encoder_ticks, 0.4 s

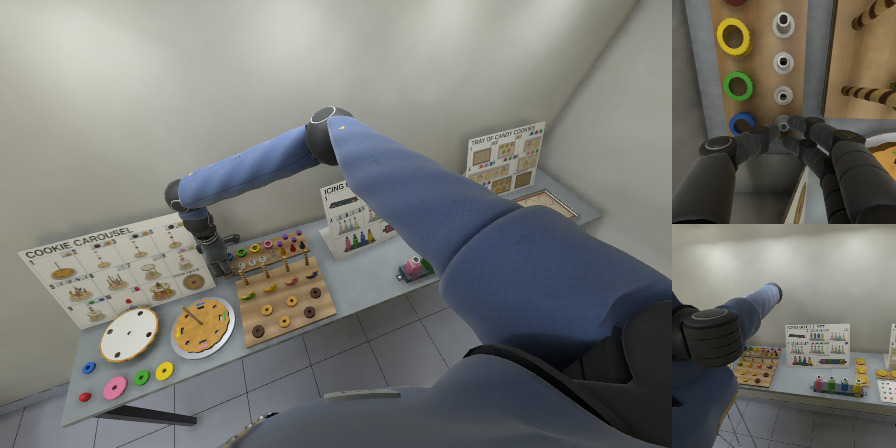R joints 80 -5 -112 74 -67 -4 -14, 713 241 38, 0 0 -100, -100 -7 0, 6, tips 0 -17 177, 15 14 178, -15 9 178. Torso joints 871. Base. Head -15 50. Camera 140 -14 882, 61 -17 -77, -26 -97 1
2962,1986,774,2887,1288,2001,1891,6,0,-17,177,15,14,178,-15,9,178,871,0,0,2048,1879,2618

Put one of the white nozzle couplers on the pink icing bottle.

2968,1988,778,2895,1282,2003,1896,4,0,-16,176,15,12,178,-15,11,177,871,0,0,2048,1880,2618
